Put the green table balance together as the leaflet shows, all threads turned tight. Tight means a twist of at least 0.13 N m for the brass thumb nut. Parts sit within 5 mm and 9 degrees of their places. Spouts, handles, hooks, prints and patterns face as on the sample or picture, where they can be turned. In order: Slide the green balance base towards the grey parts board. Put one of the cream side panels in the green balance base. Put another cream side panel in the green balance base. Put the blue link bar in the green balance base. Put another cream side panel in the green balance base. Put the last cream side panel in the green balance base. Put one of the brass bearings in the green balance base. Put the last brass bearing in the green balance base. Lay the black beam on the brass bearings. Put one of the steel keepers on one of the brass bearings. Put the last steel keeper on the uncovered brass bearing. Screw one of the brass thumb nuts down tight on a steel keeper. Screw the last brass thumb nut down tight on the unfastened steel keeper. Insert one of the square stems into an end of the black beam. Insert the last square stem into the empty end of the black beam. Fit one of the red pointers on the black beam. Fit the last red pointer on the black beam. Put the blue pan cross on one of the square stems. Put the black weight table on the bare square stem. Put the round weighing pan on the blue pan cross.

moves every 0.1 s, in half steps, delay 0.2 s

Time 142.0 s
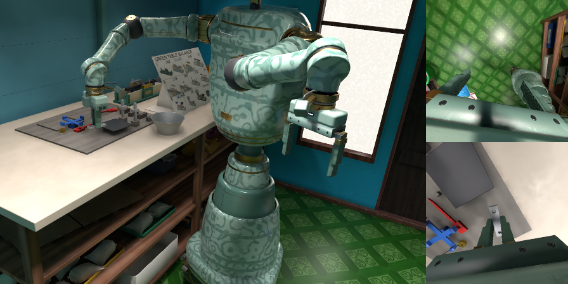C523 R399628591500600498566499425016e423543649 L557582432500600501437500578110e522547492

R520448616502492499500
R520446616502492499500
R520450616502492499500
R520454616502492499500
R521458618502492496500
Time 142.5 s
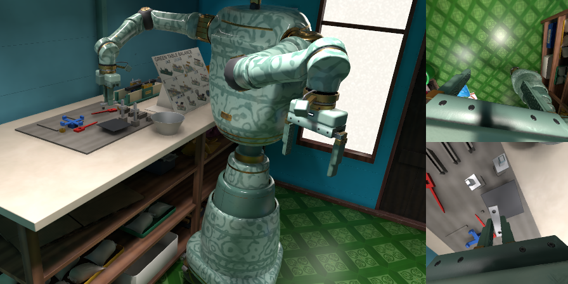C523 R403616618500600498571499429016e432536680 L557582432500600501437500578110e522547492

R519462619502494496500
R520464620502492499500e589540575
R520466620502492499500e594544568
R520466620502492499500
R519466622502492499500
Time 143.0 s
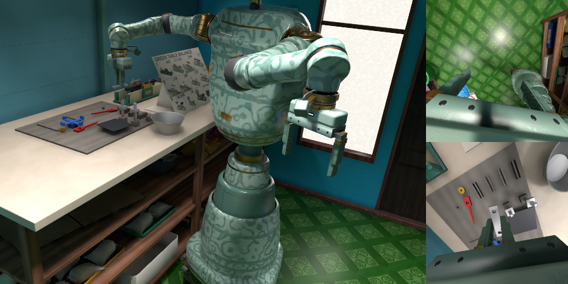C523 R409604651500600498576499435016e453543705 L557582432500600501437500578110e522547492

R521468622502492499500
R521472622502492499500
R520484620502492499500e567498523
R519498622502492499500e561502520
R519518619502492499500
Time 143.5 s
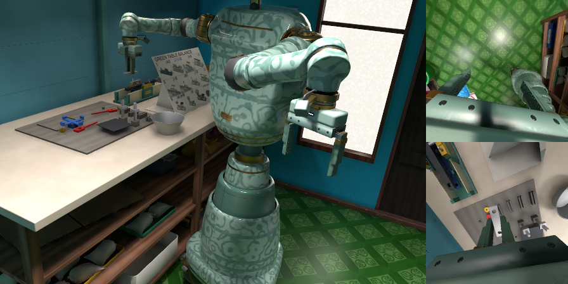C523 R414597682500600499580499441016e475547716 L557582432500600501437500578110e522547492

R519532619502492499500
R519540619502492499500e539504507
R521544618502492499500e530508503
R520546616503492501500e524512502
R520546612503492501500
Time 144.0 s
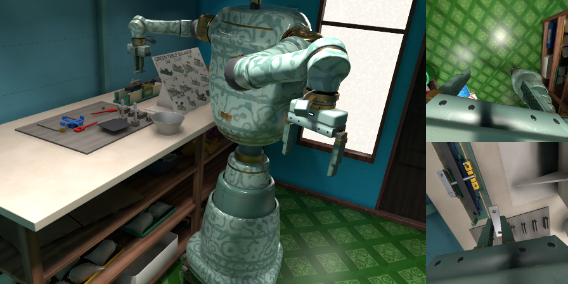C523 R418604712500600499584499446016e489548719 L557582432500600501437500578110e522547492

R517540595
R514536575500496500500
R509528546500496500500
R504518526
hold
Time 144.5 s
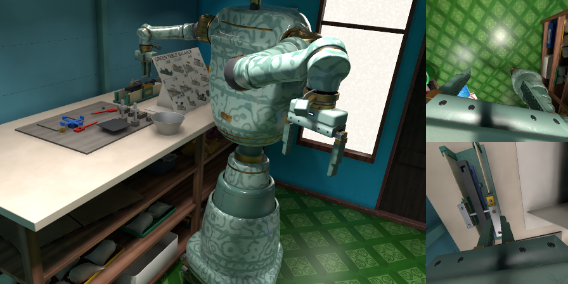C523 R422615736500600499587499451016e492550719 L557582432500600501437500578110e522547492

hold
R500498500
hold
R500500500
R498502501501498502500
R498506501499498503500
R498508501
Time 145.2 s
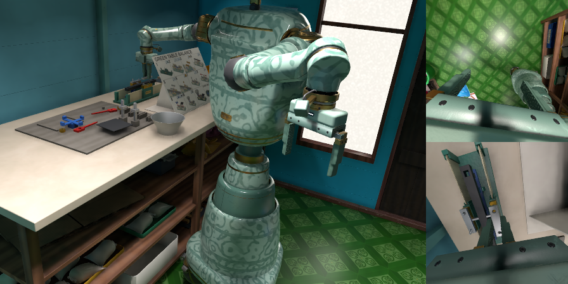C523 R422617738500600499587500452016e491551719 L557582432500600501437500578110e522548492

R498510501
R498510501
R500510500499500503500
R500510500
R500512500e501514497
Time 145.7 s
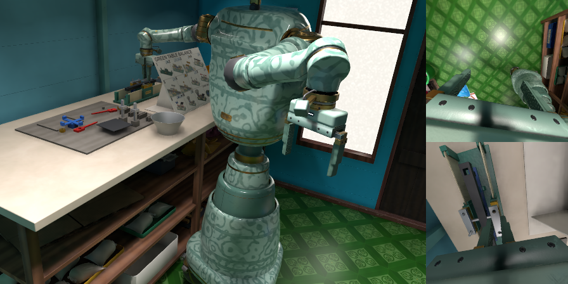C523 R422619738499600499588501452016e491552719 L557582432500600501437500578110e522548492

R500512500
R502510499
R502510499
R500510500
R500512500
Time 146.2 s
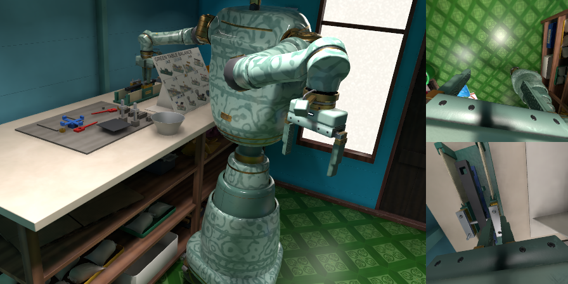C523 R422622738498600499588501452016e491555719 L557582432500600501437500578110e522547492

R500510500500498500510
R500506500
hold
hold
hold
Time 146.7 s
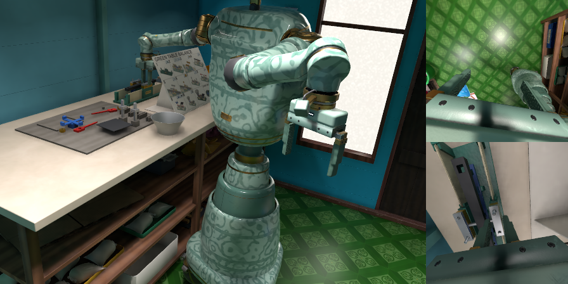C523 R422625738498600499588501453026e491556718 L557582432500600501437500578110e522548492

hold
R501492502
R501484502
R502472499
R501460497
R500454500e507482503
R500456500e502486503
R500466500
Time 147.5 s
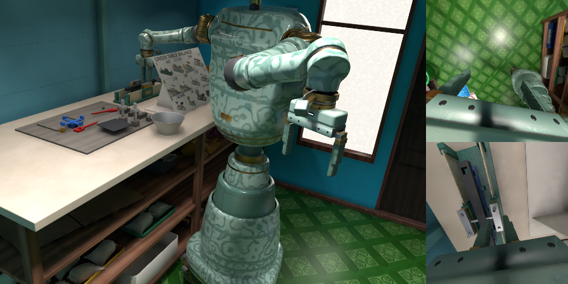C523 R422620738498600499588501453026e492553719 L557582432500600501437500578110e522548492

R500478500
R500488500
hold
hold
hold
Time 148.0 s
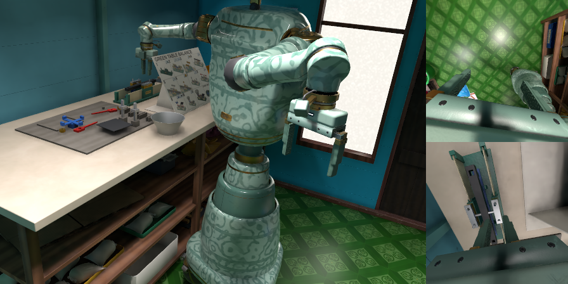C523 R422612738498600499588501453026e492550720 L557582432500600501437500578110e522548492

B502501500
B508504501
B516507503
B521510504
B522510504
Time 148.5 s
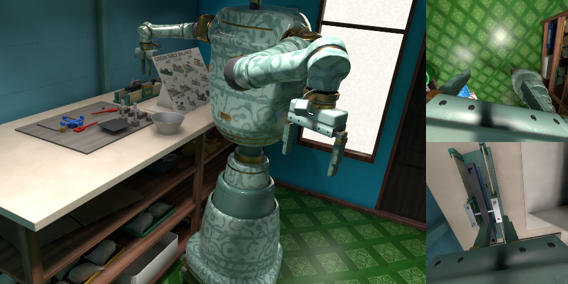C523 R421612737498600498588501453026e492549718 L556582432500600500437500578110e521547491

B519509503
B513505502
hold
hold
hold
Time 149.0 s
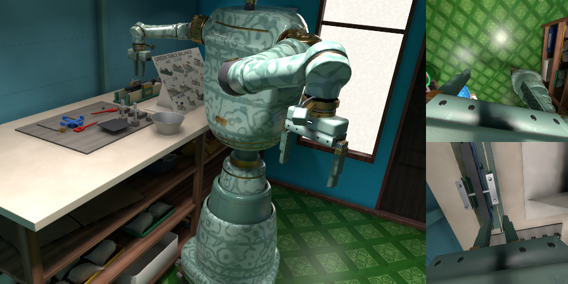C523 R415612725498600499589501454026e485549708 L553582421500600501436500577110e518547481

hold
hold
hold
hold
R496502489500496500514
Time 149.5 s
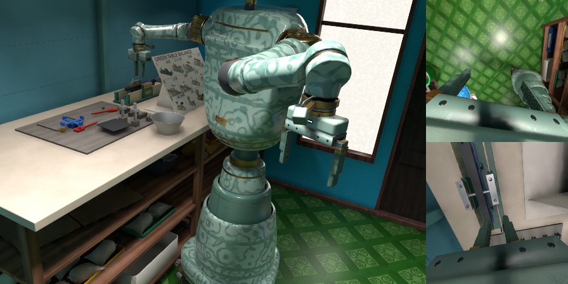C523 R415612725498600499589501454026e485549708 L553582422500600501436500577110e518547481

R488502472500492500500
R475506445500484500500
R465510423500476500500e476504495
R456512403500470500500e461506492
R451514392500468500500e450504490
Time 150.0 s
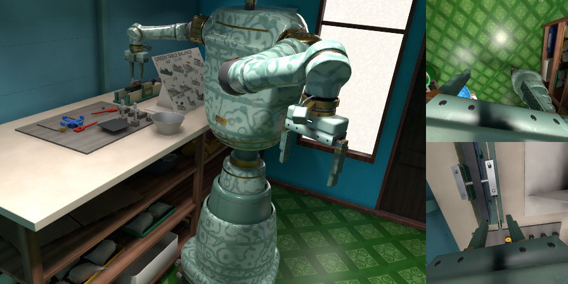C523 R412613720498600499591501460040e484549708 L553582422500600501436500577110e518547481

R448514387500466500500e438504485
R449514384500464500500e433502481
R448514382500464500500e426494476
R449514384500466500500e420488470
R448514382499464498500e415486461
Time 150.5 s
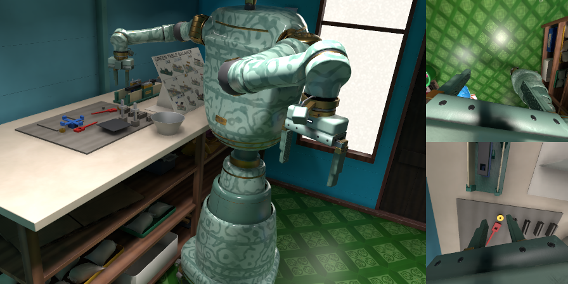C523 R399616691499600499599501488040e471550705 L553582422501600501436500577110e518548481

R446512386500464500500e410474452
R445510389498466501500e405458444
R448514387498466501500
R450516381500464500500
R447514380500464500500
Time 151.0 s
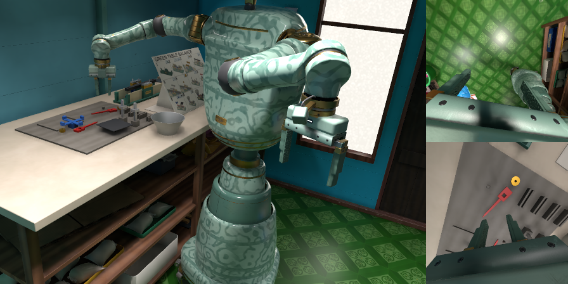C523 R385620658500600499597500523040e448544693 L553582422500600500436500577110e518547481

R446514383498464501500
R446514383498464501500
R448514387500466500500
R447514385500466500500
R454518393498468501500
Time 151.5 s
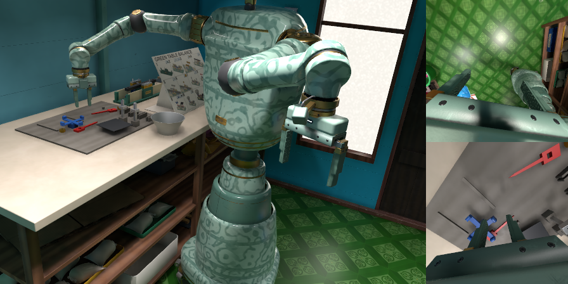C523 R373624631500600500587500550040e426539669 L553582422501600501436500577110e518548481

R460522407499472503500
R470528432499478503500
R478528455500486500500
R488524479500494500500
R494518494
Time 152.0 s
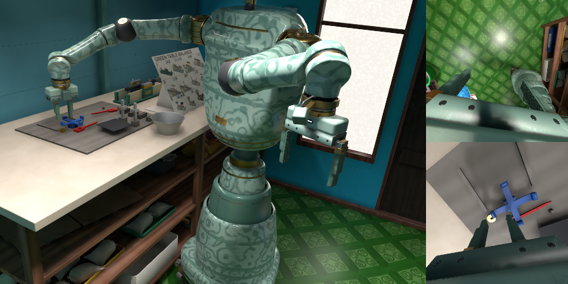C523 R361631604500600500570500572040e417545640 L553582422500600501436500577110e518548481

R499510503
hold
hold
hold
hold
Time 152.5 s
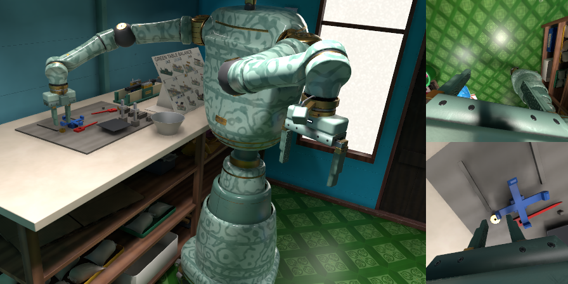C523 R360634602500600500569500573040e417549634 L553582422500600501436500577110e518547481

hold
R499498503
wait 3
R501502497500508500500
R501508495498518501500
R502516492497530499500
